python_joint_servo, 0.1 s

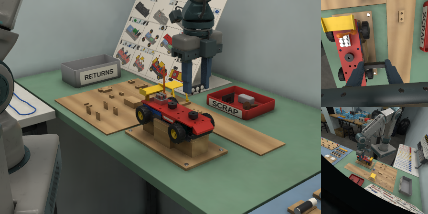R joints 41 26 -42 108 21 54 57, 188 -446 126, 0 1 -100, 51 -86 -1, 43. Torso joints 432. Base. Camera -752 -260 476, 92 -10 -39, -11 -99 -1
arm.servo_j([0.711, 0.450, -0.732, 1.889, 0.365, 0.948, 0.989])
arm.gripper.move(0.043)
torso.move(0.432)
base.move(0.000, 0.000, 0.000)

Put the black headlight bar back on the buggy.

arm.servo_j([0.799, 0.414, -0.759, 1.943, 0.346, 0.928, 0.875])
arm.gripper.move(0.033)
